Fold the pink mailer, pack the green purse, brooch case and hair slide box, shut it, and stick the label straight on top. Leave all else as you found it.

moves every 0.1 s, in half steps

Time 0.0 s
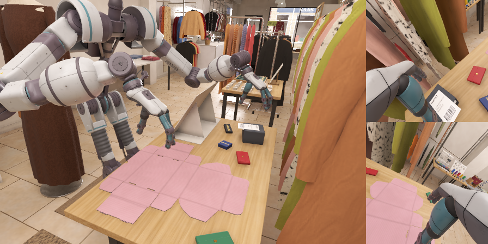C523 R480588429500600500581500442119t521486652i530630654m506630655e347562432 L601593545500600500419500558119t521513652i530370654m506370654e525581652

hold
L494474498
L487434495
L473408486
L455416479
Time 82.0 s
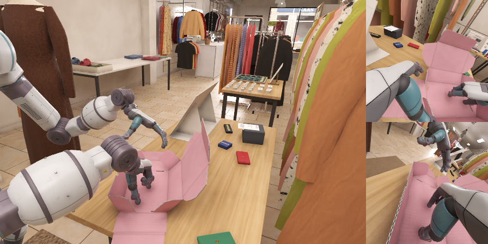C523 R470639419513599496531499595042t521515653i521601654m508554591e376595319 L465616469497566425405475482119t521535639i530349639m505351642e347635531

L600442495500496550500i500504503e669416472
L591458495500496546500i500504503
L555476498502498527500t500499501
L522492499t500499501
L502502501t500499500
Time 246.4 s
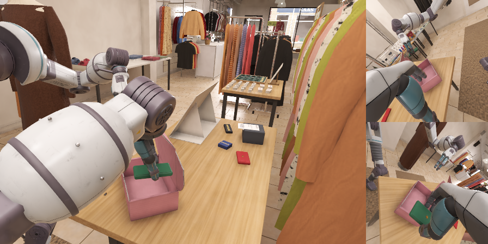C523 R482590387520598506468501595050t521521653i530592654m506591655e413568281 L438589488508600500467503594119t522514652i530371654m506370655e352581582

R465576598502496501500e524542541
R470580596502496501500e524546545
R474582591502496501500e523550549
R484586574i499495500m501493498e514548543
R494588550e504544532
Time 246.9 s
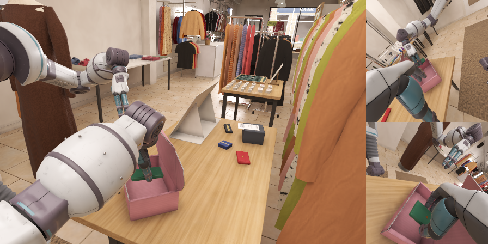C523 R474613412519598507465500594050t521521653i530592654m506591655e419579292 L438590488508600500467503594119t522514652i530371654m506370655e353582582

R504590526501498498500
R509590510
R511586505
R510578502
R506560502
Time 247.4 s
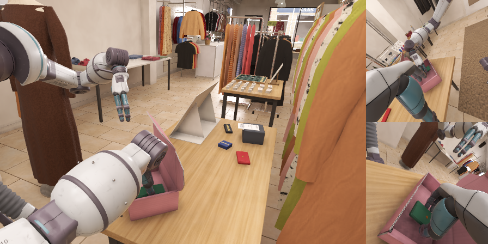C523 R476635416519598507464500593050t521521653i529592655m506590655e416589297 L438589487508600500467503594119t522514652i530371654m506370655e353582582

R502540501
R500520500
hold
hold
hold
Rt500509499i500497499m500497499
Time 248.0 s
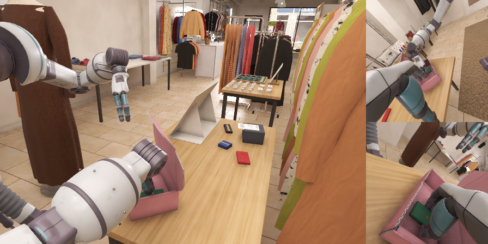C523 R477639416520598508464499593049t521520653i529592654m506589654e415591297 L438589487508600500467503594119t522514652i530371654m506370655e352582582

Rt500502500i500499500m500499500
Rt500499500i500501500m500501500
hold
Ri500502500m500501500
Rt500501500m500501500
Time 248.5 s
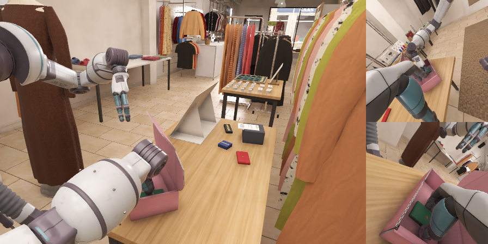C523 R476639416519598508464499593053t521517653i529592654m506591654e415591297 L438589487508600500467503594119t522514652i530371654m506370655e352582582

Rt500498500i500505501m500503501
Rt500494500i501510501m500510501
Rt500492500i501514501m500515501
Rt500495500i502515500m500510500
Rt500499500i502515500m500504500
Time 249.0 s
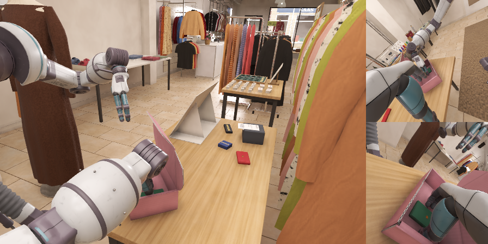C523 R477639416519598508464499593071t521511653i529600654m506604655e415591297 L438589487508600500467503594119t522514652i530371654m506370655e353582582

Rt500502500i502512500
Rm500499500
hold
hold
Ri501504500
Ri501503500
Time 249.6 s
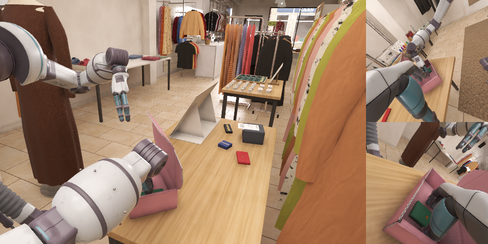C523 R476639416519598508464499593071t521513653i530607654m506604655e415591297 L438589488508600500467503594119t522514652i530371654m506370655e352582582

Ri501502500
Ri501501500
Ri501500500
R500504500i500499500
R499484497t501499500
R497456497i500498501e510476491
R493420497t500499500i500497500e514462487
R487400495e515456485
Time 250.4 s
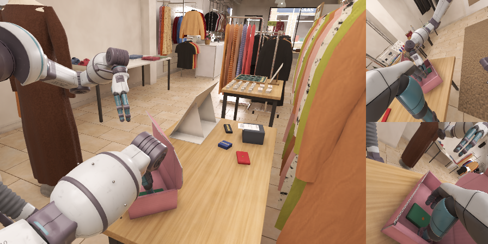C523 R476631416520598507464500593071t522513653i530605655m506604655e417587296 L438589487508600500467503594119t522514652i530371654m506370655e353582582

R485394485499504502500i499498500e508456477
R482398471501510503500e497456466
R478410445502520505500e473456445
R474420417501528507500e448452423
R469430400501534507500
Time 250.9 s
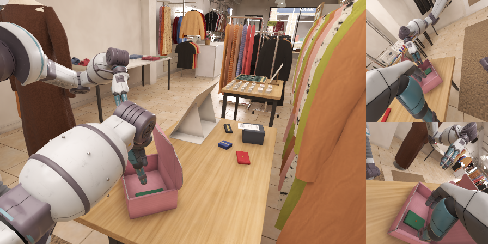C523 R471607405518598506476499597071t521512653i529603655m506604655e413576285 L438590488508600499467503594119t522514652i530371654m506370655e352582582

R467434394501536507500
R467440394501538507500
R469442395501540509500
R468446393501540509500
R469450389501540507500e391422429
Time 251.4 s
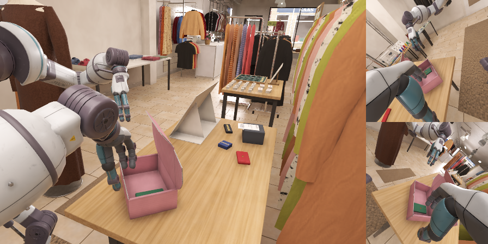C523 R462591378513599502510497599071t521512653i529603655m506604655e389562264 L438590488508600499467503594119t522514652i530371654m506370655e352582582

R466456386501540507500e380416434
R467462390501538507500e378414444
R477476427501526507500e418444467
R491490470
hold
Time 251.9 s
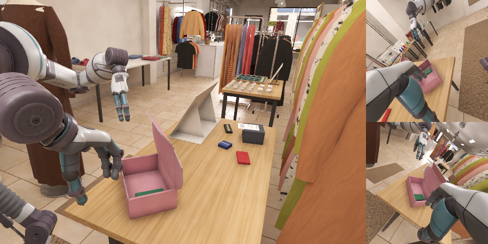C523 R455583357509600500535496594071t521512653i529603655m506603655e366545252 L437589487508600500467503594119t522514652i530371654m506370655e352582582

hold
R502500501
hold
hold
hold
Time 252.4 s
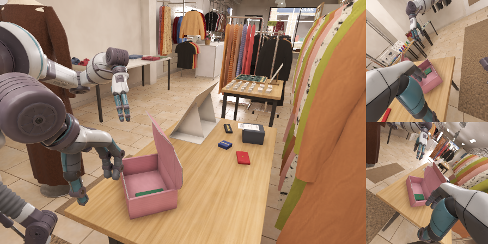C523 R456583357508600500535497594071t521512653i529603655m506603655e367546252 L438589487508600500467503594119t522514652i530371654m506370655e352582582

hold
hold
hold
R500498500 L500496500
R500488500e499502502 L500486500e496470509
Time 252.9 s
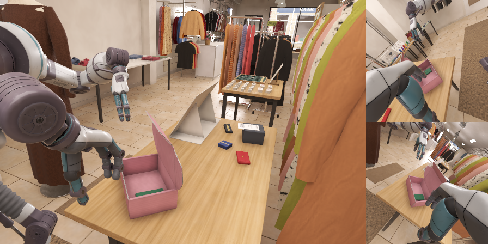C523 R456583357508600500535497594071t521512653i529603655m506603655e367546252 L438589487508600500467503594119t522514652i530371654m506370655e353581582

R500470500501500498500e498496504 L500472500e494444515
R500454500e498486506 L500456500501500498500e493424517
R498444499e501480507 L500446500e495420513
R500436500498500499500e503474508 L502438501499500497500e495418511
R500444500e501470507 L502444501e494426508
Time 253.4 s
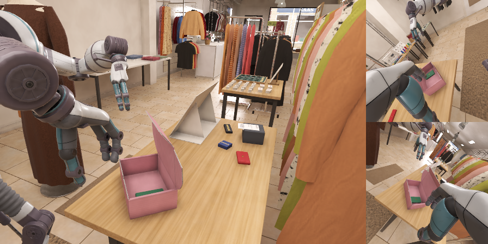C523 R456570357510600500535497594071t521512653i529603655m506603655e367542254 L438576487510600500467503594119t522514652i530371654m506370655e352563586

R502452501e498468506 L500452500e494438504
R500452500500500500500e495468507 L500450500e495438502
R500448500501500498500e494466508 L500448500e495436502
R500450500e494464508 L500452500501500498500e493438501
R500456500e494466508 L498456499e494444499
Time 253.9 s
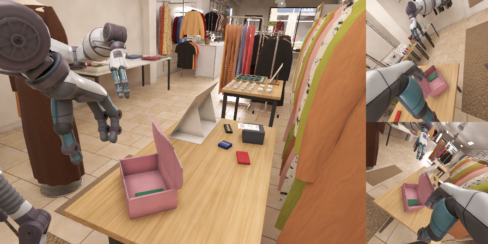C523 R456557357511599500535496594071t521512653i529603655m506603655e366533256 L438563488510599500467503594119t522514652i530371654m506370655e350547586

R500458500e495468511 L498458499e494448499
R498462499e493472512 L500460500e494450498
R500466500e492476514 L500466500499500502500e493454497
R500478500499500502500e491482516 L500476500e492460494
R500496500498500504500e494496515 L498492499500500504500e493472495
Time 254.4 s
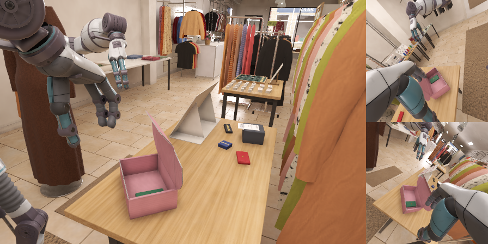C523 R456549357510599500535496594071t521512653i529603655m506603655e365527259 L438555487510600500467504594119t522514652i530371654m506370655e349535586

R500508500e498508510 L500504500e497486497
L500508500
R502500501500500500500
hold
hold
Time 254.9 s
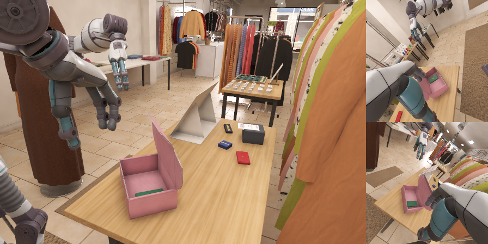C523 R456550357508600500535497594071t521512653i529603655m506603655e364528260 L438556487508600500467503594119t522514652i530371654m506370655e348533585

hold
hold
R501498498 B500502499
B500503499
B501506498
B502507497
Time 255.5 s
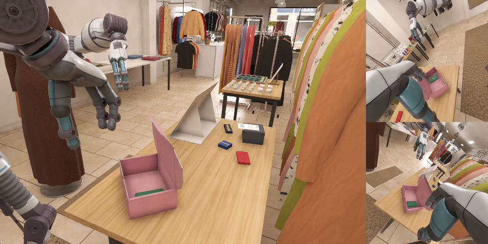C523 R456550358509600500535497594071t521512653i529603655m506603655e364528261 L438556488508600500467503594119t522514652i530371654m506370655e349533586

B502510496
B502511495
B502514495
B503515494
B503517494
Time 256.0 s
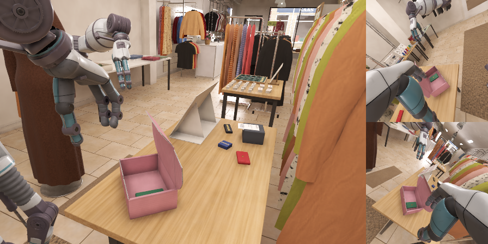C523 R456550361509600500537497593071t521512653i529603655m506603655e363528266 L440556492508600500469503595119t522514652i530371654m506370655e353533592

B503519492
B503521492
B504523491
B505524491
B505526490
